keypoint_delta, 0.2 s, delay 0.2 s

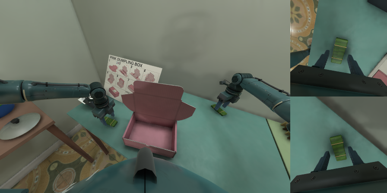R 492 473 423, 1 100 -1, 95 0 31, 58. L -211 472 330, -1 100 -1, 40 1 91, 58. Base. Head 0 42. Camera 509, 0 67 74, 100 0 0

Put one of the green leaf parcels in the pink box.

R500521499500500501500500501 L500521499500500502500500502 B500500500 E499500
